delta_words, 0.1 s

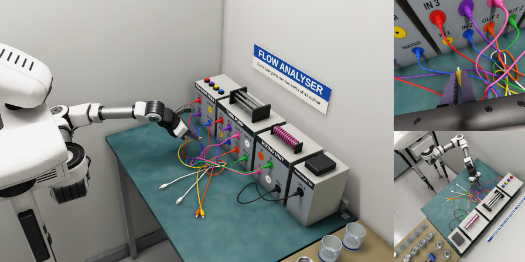R -10 934 1262, 65 71 28, 40 0 -92, 8. Base. Camera 1028, 0 58 81, 100 0 0

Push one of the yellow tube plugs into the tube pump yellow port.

R right 38 down 21 away 26 ccw 5 close 8 B500500500
